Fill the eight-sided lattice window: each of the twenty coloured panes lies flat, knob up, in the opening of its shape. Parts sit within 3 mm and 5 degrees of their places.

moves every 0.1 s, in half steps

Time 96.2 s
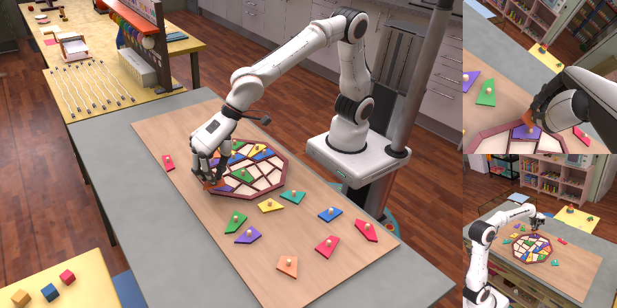C537 R486680453500600499416500445002t521554677i534576678m509578678r486559587l470557579e594591535

R523498529504552501500
R523500529504552501500
R526498533504560501500
R529500538502566498500
R527500538502566498500
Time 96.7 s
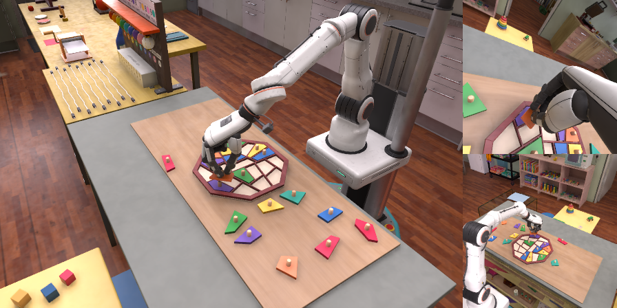C537 R493679462500600499400500501002t521554677i534576678m509578678r486559587l470557579e600590535

R524506535504560499500
R519514526504546499500
R513522517502530498500
R508526510502518498500
R505526505
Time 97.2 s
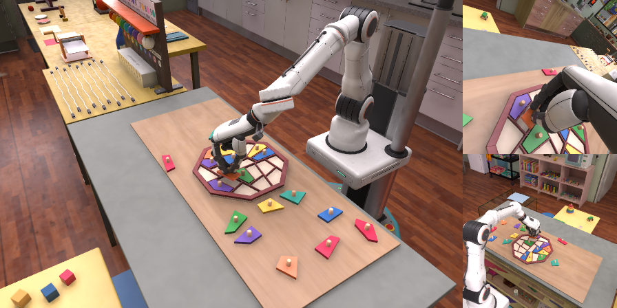C537 R498684468500600499408500538002t521554677i534576678m509578678r486559587l470557579e599591532

R504522503502502498500
R501516504
hold
R500500502
hold
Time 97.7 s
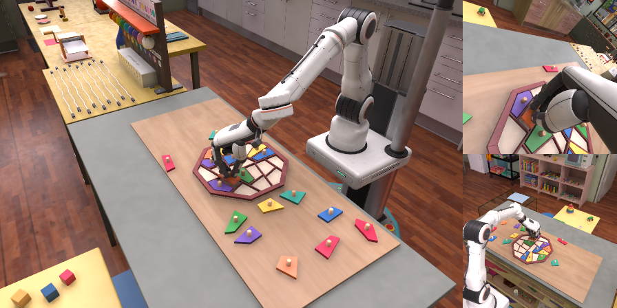C537 R498687468501600500408501539002t521554677i534576678m509578678r486559587l470557579e598591531

hold
R502500502500494500500
R502502502500490500500
R502502502500490500500
R502504500500494502500
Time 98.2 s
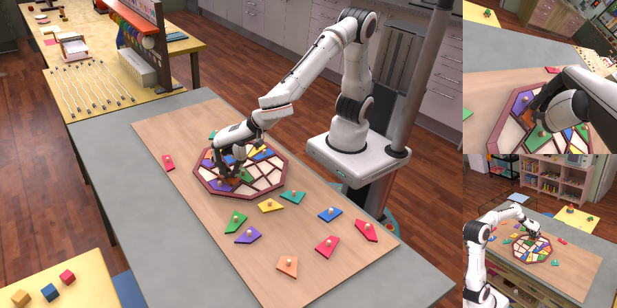C537 R498688468501600501406501534002t521554677i534576678m509578678r486559587l470557579e599591532

R502508500
R502512502
R502510502498500500500
R502506502t500504499r500500499l501500499
R502502502
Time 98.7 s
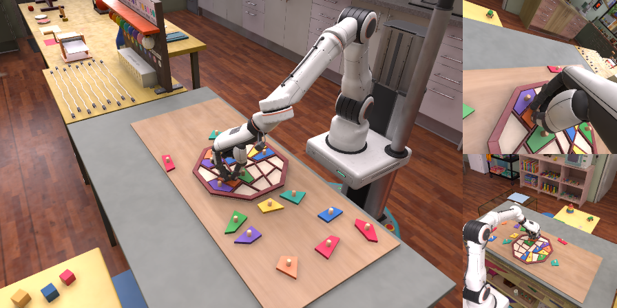C537 R498691468501600500405500533002t521554677i534576678m509578678r486559587l470557579e599591532

hold
hold
hold
R500500502t500502500i500499500m500499500
Rt500501500i500501500m500499500
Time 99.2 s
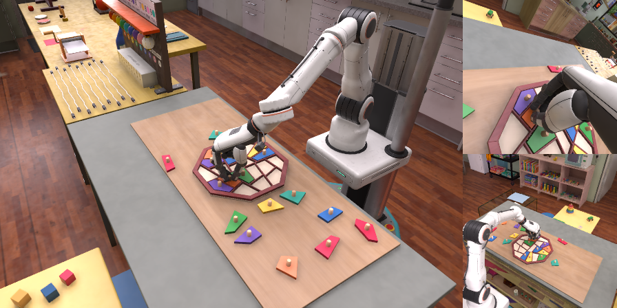C537 R498691468500600500405500533003t521553677i534576679m509578678r486559586l470557578e598591531

Rt500499500m500501500
Rt500499500i500502500m500502500
Rt500498500i500502500m500503500
R502496502t500497500i500503500m500504500
R502488502t500492500i500511500m500509500r500500503l500499502
R502478500i500511500m500508500l500498504
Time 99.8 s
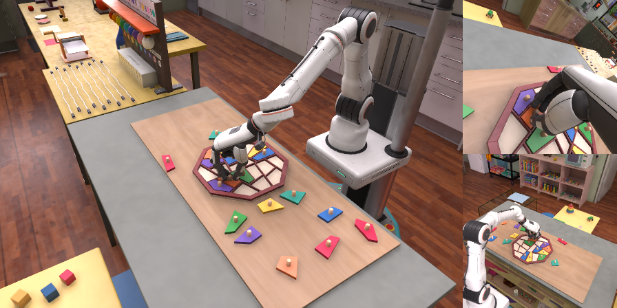C537 R498690468501600500405500533017t521547677i534584678m509586678r486558587l469556579e599591532

R503468496l500499505
R504460491r500500503l500500502
R506460477r500500503l501500503
R512464458r500500503
R517478434r500499502
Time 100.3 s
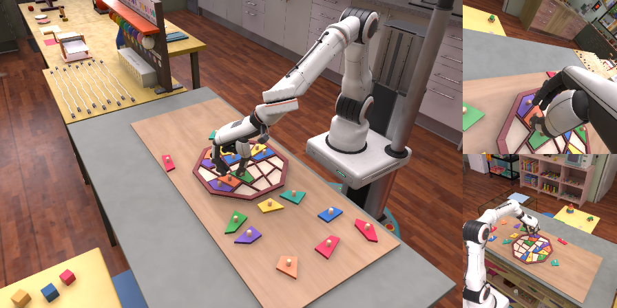C537 R500680461500600500406500533024t521544677i534590678m509589678r486558592l470555584e599591531

R522488415500502500500r500499502
R525498401
R528500393
R530504388500500500500
R529508391500502500500
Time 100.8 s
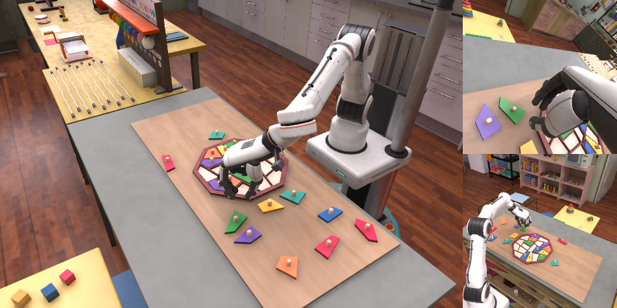C537 R507680432500600501406499534024t521544677i534590678m509589678r486557594l470555585e594599514

R525514399
R523520409
R517522432
R511520451
R507514475
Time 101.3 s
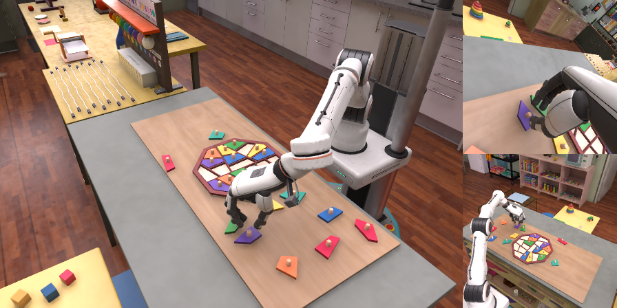C537 R511686412500600502406500535024t521544677i534590678m509589678r486557594l470555585e591611497

R504508491
R500502498498500500500
R500500502
hold
hold
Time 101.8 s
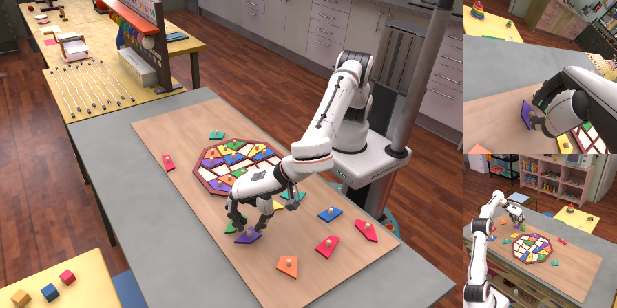C537 R512687411500600501406500535024t521544677i534590678m509589678r486557594l470555585e591612496

hold
hold
R500508502t500507500i500493500m500495500
R500520502
R500524502t500507499i499493499m500495500
R502520502t500507499i499493499m500495500
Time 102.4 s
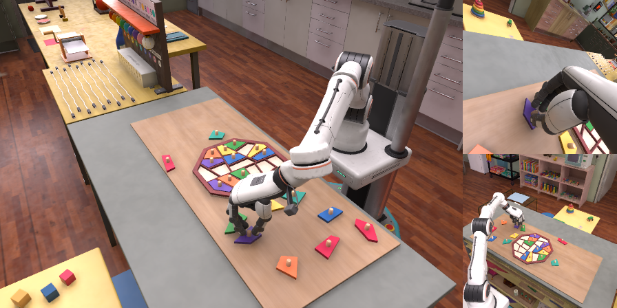C537 R511691411500600501406500535011t521551677i534582678m509584678r486557594l470555585e590613496

R502512502i500494500m500495500
R502506502m500495500
Rt500499500i500500499m500499500
Rt501503499i499499499m499498499r500500498l500500498
Rr500500496l500500497
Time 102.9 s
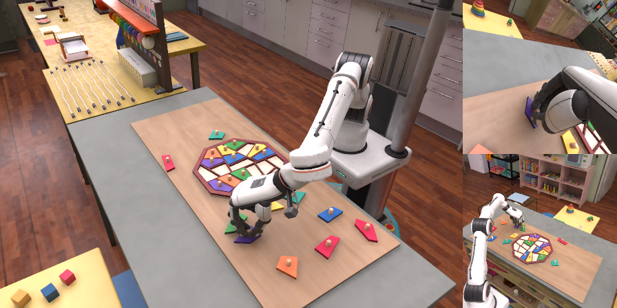C537 R512693411500600501406500535004t521554676i534578678m509580678r486557592l470555584e590613496

R500498502t501504499r500500496l501500496
Rt500504499r500500496l501501497
Rr500501497l501501497
Rr500501497l500501498
R502496502
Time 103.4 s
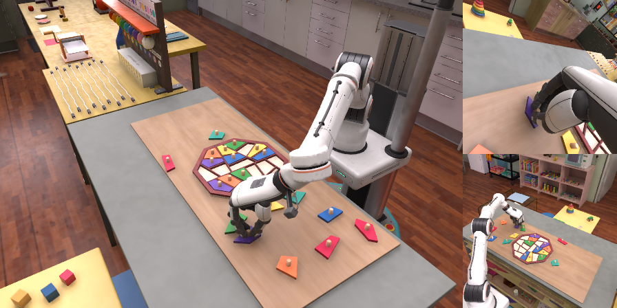C537 R511693411500600501406500535003t521554676i533578678m508580678r486558587l470557579e590613495

R502488502
R502478502
R501466504
R502458509498498500500
R506454522498492500500
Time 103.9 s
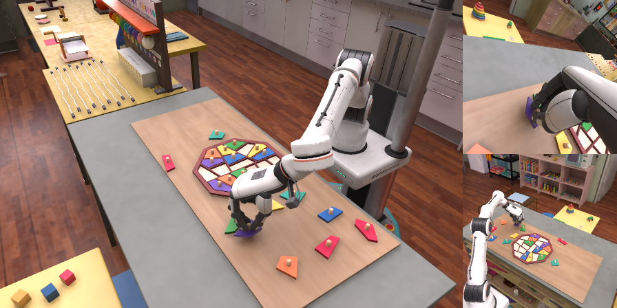C537 R512685412500600500406500534003t521554676i533579678m508580678r486558586l470557579e591611497

R511458537500484500500
R518468556500474500500
R523478574500466500500
R526488586500460500500
R531494593500456500500
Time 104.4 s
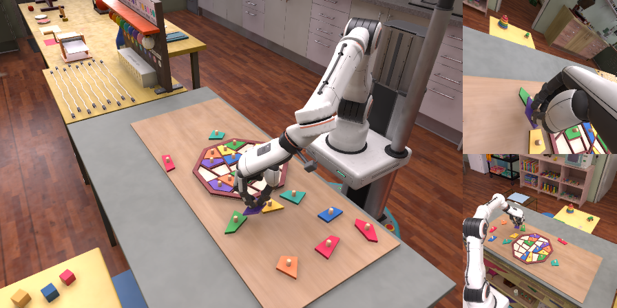C537 R518680430500600500400500504003t521554676i533579678m508580678r486558586l470557579e600595518

R532498600500454500500
R535498604500452500500
R535498606500450500500
R532496600500454500500
R526498586500460500500
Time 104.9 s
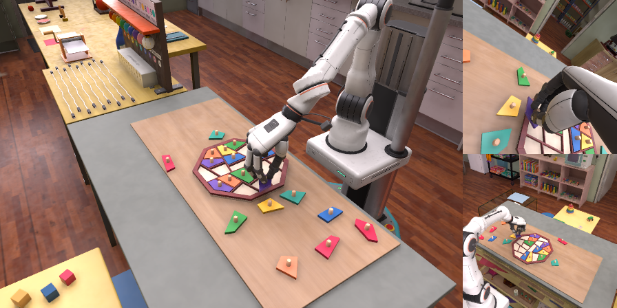C537 R527680456499600500408499460003t521554676i533579678m508580678r486558586l470557579e616586549

R526500578500464498500
R524498576500466498500
R521498569500468498500
R520498565500468498500
R519500563502470498500t499503499i500498499l500500499
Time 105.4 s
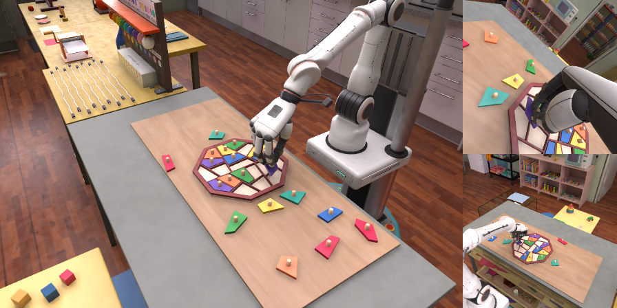C537 R533680475499600499425499433003t521555676i533579678m508580678r486558586l470557579e631587563

R518500565502470498500
R520502565500470498500
R520504565501468496500
R519510559503470496500
R515518548502476498500
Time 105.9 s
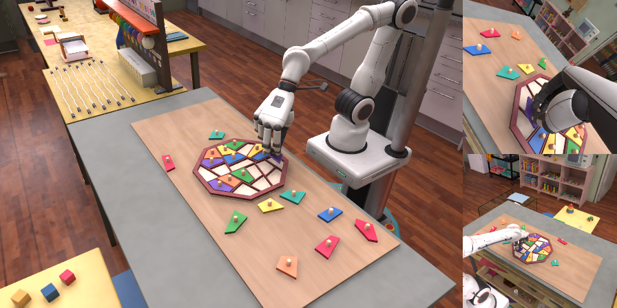C537 R538681491499600499446499416003t521555676i534578677m508580678r486558586l469557578e642590564

R510524532502484498500
R503524515501492496500
R501524504
R500520502
R500510500
